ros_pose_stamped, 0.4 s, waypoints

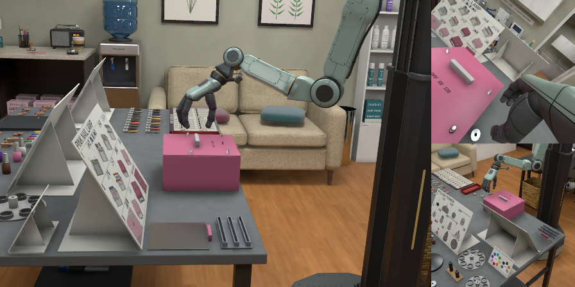R 587 -153 148, 3 0 -100, 98 18 3, 59, tips 19 18 149, 27 95 150, 5 98 150, -16 97 145. Base. Camera 698 1608 577, -10 -96 -27, -100 9 4
pose: {position: {x: 0.5872, y: -0.1528, z: 0.1484}, orientation: {x: 0.640, y: 0.768, z: 0.011, w: 0.013}}
gripper: {position: 0.0593}
thumb: {thumb_x: 0.0194, thumb_y: 0.0181, thumb_z: 0.1488}
index: {index_x: 0.0271, index_y: 0.0949, index_z: 0.1502}
middle: {middle_x: 0.0050, middle_y: 0.0982, middle_z: 0.1500}
ring: {ring_x: -0.0158, ring_y: 0.0974, ring_z: 0.1450}
base: {forward: 0.0000, left: 0.0000, turn_left: 0.000}

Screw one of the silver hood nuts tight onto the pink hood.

pose: {position: {x: 0.5800, y: -0.2628, z: 0.1082}, orientation: {x: 0.590, y: 0.807, z: 0.004, w: 0.005}}
gripper: {position: 0.0431}
thumb: {thumb_x: 0.0194, thumb_y: 0.0252, thumb_z: 0.1488}
index: {index_x: 0.0271, index_y: 0.0869, index_z: 0.1502}
middle: {middle_x: 0.0051, middle_y: 0.0879, middle_z: 0.1500}
ring: {ring_x: -0.0158, ring_y: 0.0863, ring_z: 0.1451}
